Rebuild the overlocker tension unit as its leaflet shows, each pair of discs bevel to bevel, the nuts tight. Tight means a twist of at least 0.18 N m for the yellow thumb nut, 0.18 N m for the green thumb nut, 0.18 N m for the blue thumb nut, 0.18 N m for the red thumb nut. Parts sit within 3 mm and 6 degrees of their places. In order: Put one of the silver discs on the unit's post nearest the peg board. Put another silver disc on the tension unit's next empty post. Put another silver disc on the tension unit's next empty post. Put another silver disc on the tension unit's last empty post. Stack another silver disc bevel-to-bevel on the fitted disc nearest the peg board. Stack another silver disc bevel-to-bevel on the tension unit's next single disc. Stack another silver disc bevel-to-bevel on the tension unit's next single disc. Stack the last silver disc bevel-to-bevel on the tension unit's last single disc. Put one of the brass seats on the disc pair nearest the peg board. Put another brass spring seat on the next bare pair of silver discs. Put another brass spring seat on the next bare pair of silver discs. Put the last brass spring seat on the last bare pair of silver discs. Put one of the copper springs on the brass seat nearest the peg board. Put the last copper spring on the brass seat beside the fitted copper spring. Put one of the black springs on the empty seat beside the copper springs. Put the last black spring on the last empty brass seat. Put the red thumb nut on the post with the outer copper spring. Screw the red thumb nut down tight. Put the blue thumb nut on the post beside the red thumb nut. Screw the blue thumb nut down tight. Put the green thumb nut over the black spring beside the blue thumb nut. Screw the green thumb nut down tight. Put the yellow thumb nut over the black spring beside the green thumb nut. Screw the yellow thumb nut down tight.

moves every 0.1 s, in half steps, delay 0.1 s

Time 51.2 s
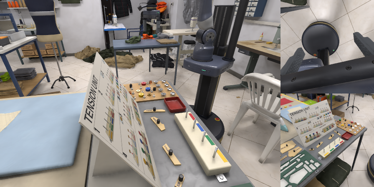C530 R519542531499600499432500574110e600463543

hold
B502502501
B507508502
B515517504
B522525506
B529532508
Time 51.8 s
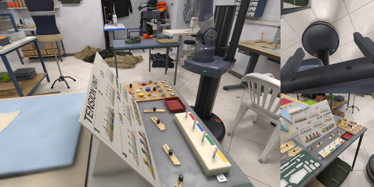C530 R519542524500600499432500573110e600463538

B534538509
R500500498 B538544510
B541548511
B543549512
B544550512
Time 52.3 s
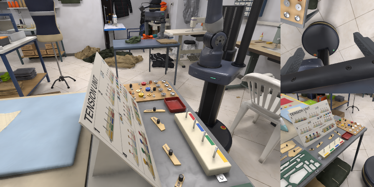C530 R522542489500600499429500570110e602463508

B544550512
B541548511
B538543511
B534539510
B529533508
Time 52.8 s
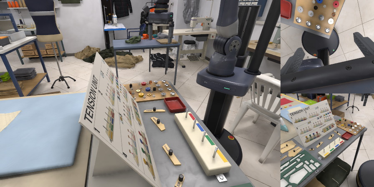C530 R526542450500600500426500567110e605463473

B523526506
B516518504
B508509502
hold
hold
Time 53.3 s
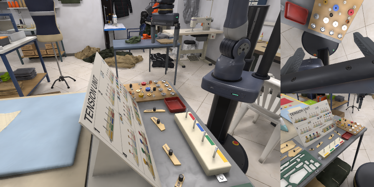C530 R528542435500600500425500566110e607463456

hold
hold
R504516496500502500493
R510534492
R518560484500504500500
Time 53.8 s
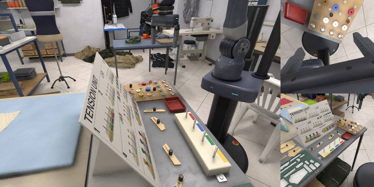C530 R529544435500600500426500567104e607463456

R522580478500508500493
R526594476500510500500
R528596476500508500493
R528600474500508500500
R526596474500508500493
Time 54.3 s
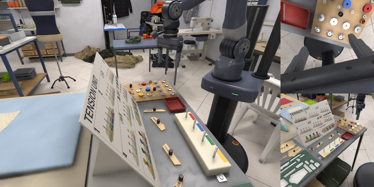C530 R535568429500600500430500572089e603465453

R524588476500508500500
R522574480500508500493
R516556486
R512544490498504500493
R510532492
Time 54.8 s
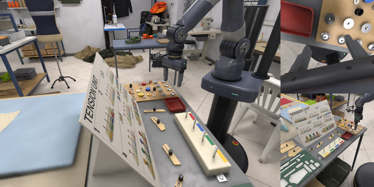C530 R540588423500600500435500576071e594469446

R508522494500502500493
R504514496
R502508498500500500493
hold
R502500502500500502493
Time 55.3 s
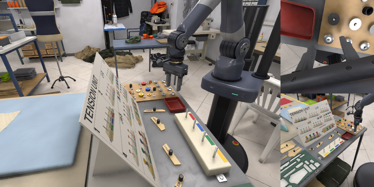C530 R541593422500600500436500577054e590470444

hold
R500498500500500500493
R500498500
R500500500500500500493
hold
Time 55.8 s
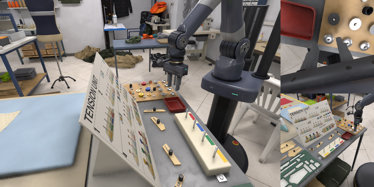C530 R541593422500600500436500577036e591470444

R502502502
R504512506498500498500
R504526510
R502534506
R500534502
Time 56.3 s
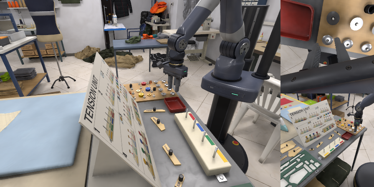C530 R542597423501600500436501577033e589471444

R500522500
R502510502
hold
hold
R500500500500500500493
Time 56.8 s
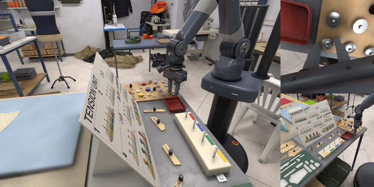C530 R542601423501600500436501577033e585473442

hold
R500500502500500500493
hold
hold
hold
R502482500498500500493
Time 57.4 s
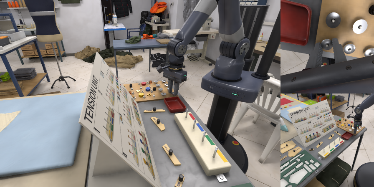C530 R542602423501600500436501577025e585473442

R502464498498502500504
R500446484500510500500
R502440464502518500500
R505448434502522500500
R505464410500524500500
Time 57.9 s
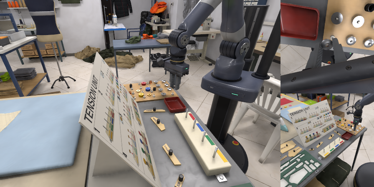C530 R542590418500600500444501583025e592470444

R505472398500526500500
R507474396498526500500
R507474396498526500500
R507474402498526500500
R507478412500522500500
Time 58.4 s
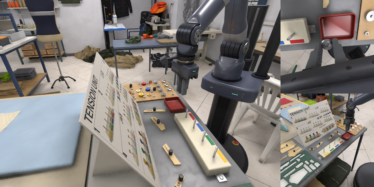C530 R544582390500600500465500594025e594471434

R507480424500520500500
R505484440498516500500
R502488456498512500500
R502490468500508500500
R502492478500504500500
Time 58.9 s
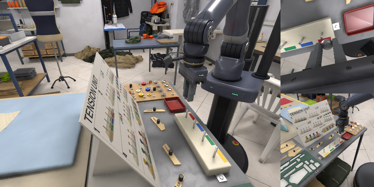C530 R545578372500600500480500598025e594475426

R500496486498504500500
R500498494
hold
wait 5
R500496504
hold
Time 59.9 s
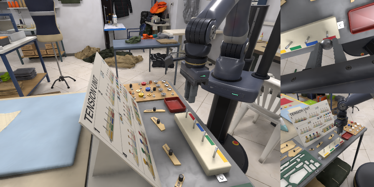C530 R545577369500600499482501598025e594476424

R502498502
hold
R500502502
R500516502502500498500
R502534502
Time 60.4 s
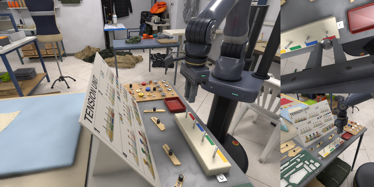C530 R545577370501600499482501598025e594476424

R502542500
R502544500
R502532502500500500500
R502520502
R500508502
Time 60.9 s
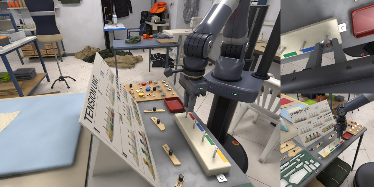C530 R546588370501600500482500598025e590479420

hold
hold
hold
R500514502
R500530502
R500540502
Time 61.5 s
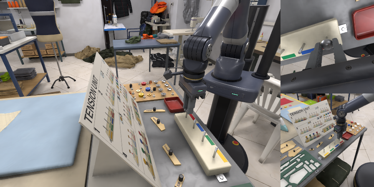C530 R546591370501600500482500598025e590480419

R502538502
R502524502
R502510502
hold
hold
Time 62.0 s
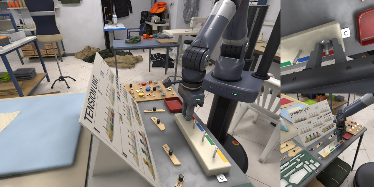C530 R545597369501600500482500598025e587483416

hold
R502500502500500500510
R502500502500500500509
hold
R500498502
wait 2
R500480502
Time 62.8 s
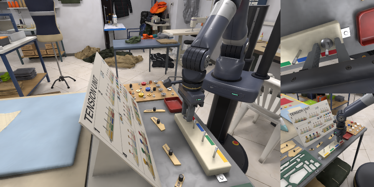C530 R546598370501600500482500598034e587483416

R500456502
R500428504
R498414512
R496438548
R493478586
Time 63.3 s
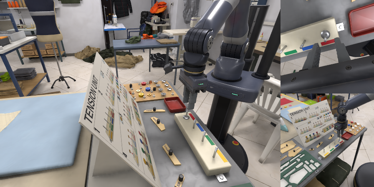C530 R545582372501600500482500598034e592478422

R491510608500498500500
R491522610
R491528612
R491528612500498500500
R491526612
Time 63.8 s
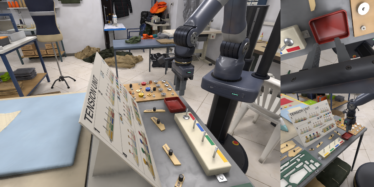C530 R543586400501600500481500598034e593471435

R491526610
R491524600
R493522588
R495518572500498502500
R495514556
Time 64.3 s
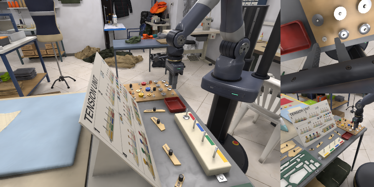C530 R541593427501600499480501598034e591470446

R496510540
R498506528
R500504518
R500502510
R500500504
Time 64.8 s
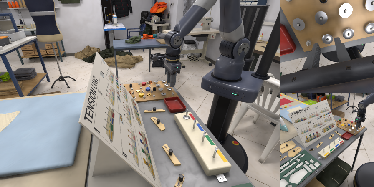C530 R540595435500600499480501598034e589470450

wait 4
R500500498
hold
hold
hold
R502508502
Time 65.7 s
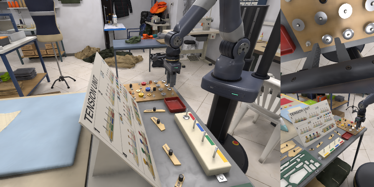C530 R540595435500600499480501598034e589470450

R502518502
R500524500
R500524500
R500518500
R500510500
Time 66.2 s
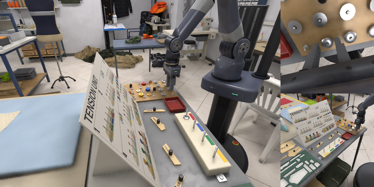C530 R540600435500600500480501598034e585472449

hold
hold
R502500502500500500493
hold
R500500500500500500493
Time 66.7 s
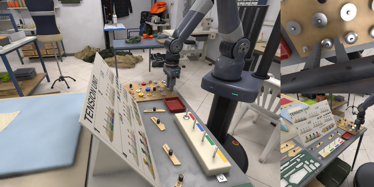C530 R540601435500600500480500598027e584473448

R500500500500500500493
hold
hold
R500500500500500500493
R500500500500500500504
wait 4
R502482502
R502462498
R502446482
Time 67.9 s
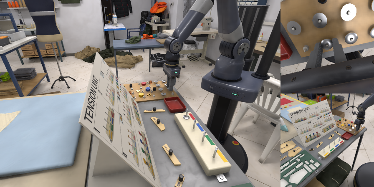C530 R540600435500600500480500598025e585472449

R504440458
R507450428500502498500
R511464404
R511474394
R511476396
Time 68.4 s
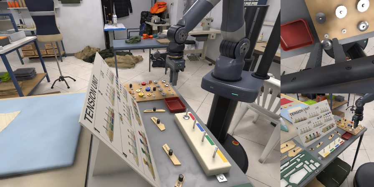C530 R541587420501600500481500598025e594468445

R511476394
R511474392498502500500
R511476394
R511478392
R511484392
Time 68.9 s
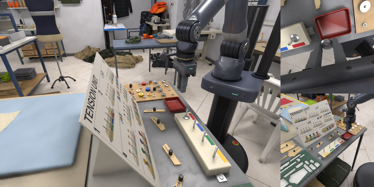C530 R544580391501600500481500598025e595471435

R511490396500502500500
R511494404
R511494416
R509496434
R507498450
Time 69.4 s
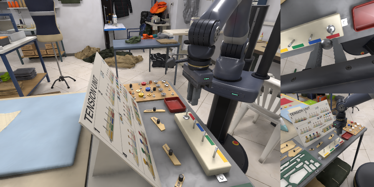C530 R547577364501600500482500598025e593478421

R502498464
R502496476
R502498488
R502498494
R500498498
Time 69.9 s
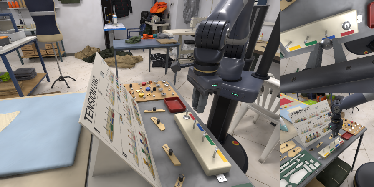C530 R548577355501600500482500598025e593481415

R500498500
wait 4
R500498504
hold
R500498504
hold
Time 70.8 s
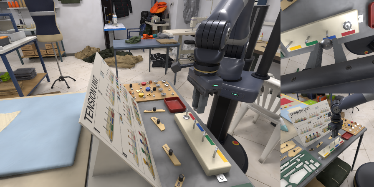C530 R548577354501600500482500598025e593481415

hold
R502514502
R502530502
R502542502
R502544504
R502534504
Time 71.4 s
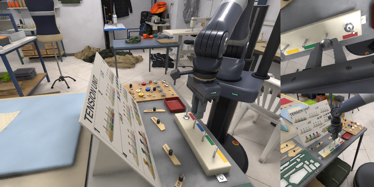C530 R548584354501600500482500598025e592483413

R500524502
R500526502
R502534502
R502538502
R500538504
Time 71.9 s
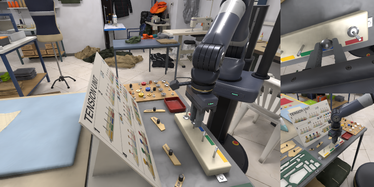C530 R548593354501600500482500598025e590486410

R500524504
R502510502
hold
hold
hold
R500498504500500500510
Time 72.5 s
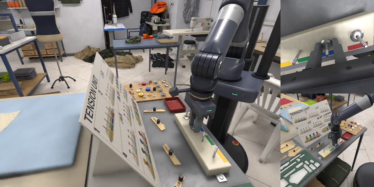C530 R548598354501600500482500598025e588488408

R500498504500500500509
hold
hold
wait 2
R500482500
R500460500
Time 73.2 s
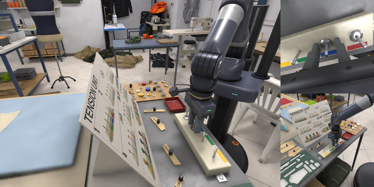C530 R548597354501600500482500598034e588488409

R502434502
R500418510
R496428540
R491450574
R489478596500502500500
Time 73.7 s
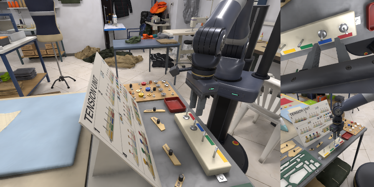C530 R548580360501600500482500598034e592481416

R489496604
R489508608
R487512610
R487516608
R489520604500502500500
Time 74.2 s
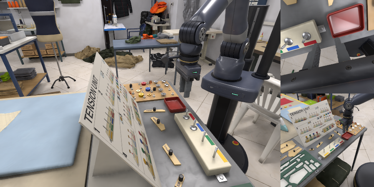C530 R544581388501600499483501599034e595472431

R489524606
R489524606
R489524606
R489524604
R487522602
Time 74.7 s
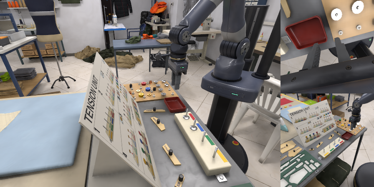C530 R541588416501600499484501599034e594469443

R487522600
R489520590
R493518578
R493514562
R496510546500502500500
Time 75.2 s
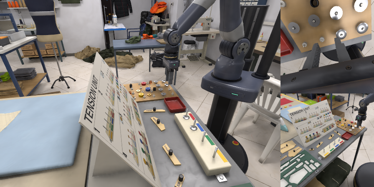C530 R538593440501600499484501599034e590469452

R496508532
R498506524
R498502516
R498500508
R500500504
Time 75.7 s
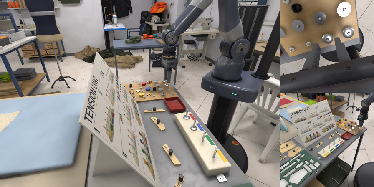C530 R537595447501600499485501599034e588470455

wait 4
R500500500
R500500498
hold
hold
hold
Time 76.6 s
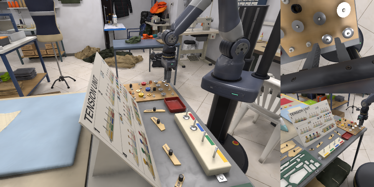C530 R537595447501600499485501599034e588470455

R500510500
R502520500
R502524500
R500524502
R500518502
R500510500
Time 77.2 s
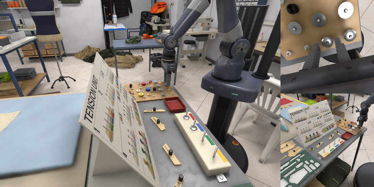C530 R537600448501600499485501599034e584472455

hold
hold
R502498500500500500493
hold
hold
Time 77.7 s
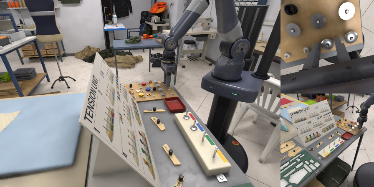C530 R537601447501600499485501599031e583473454

R500500502500500500493
hold
hold
hold
R500500500500500500493
R500500500500500500504
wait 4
R502482500
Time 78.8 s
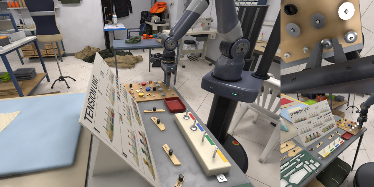C530 R537601448501600499485501599025e583473454

R502462496
R504446478
R504442454
R509452424502498500500
R513470402
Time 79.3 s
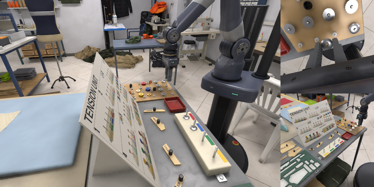C530 R538590440500600499485501599025e591469454

R513478390
R513478388498500500500
R513478388
R513480390
R515480392
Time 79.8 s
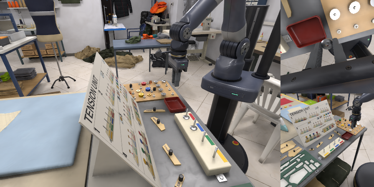C530 R542583411500600500484500599025e596468444

R515480388
R513480388498498500500
R513484388
R513488390
R515492388
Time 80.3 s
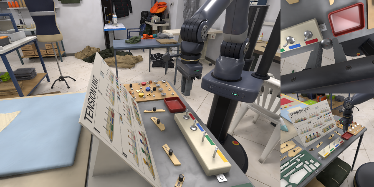C530 R546578381500600500483500599025e595472431

R515494388
R513496392
R513498400500498500500
R511498412
R509496430
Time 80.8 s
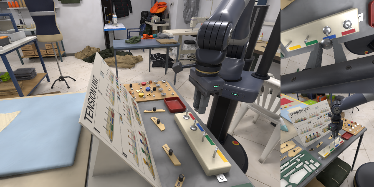C530 R549577352501600501482500598025e593481415

R507496446
R506498464
R504498474
R502498484
R500498494
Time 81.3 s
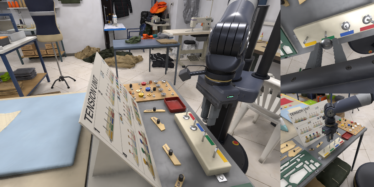C530 R551577339501600500482500598025e592488406

R500498500
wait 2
R500498502
R500500502
R502514502
R502530504498500498500
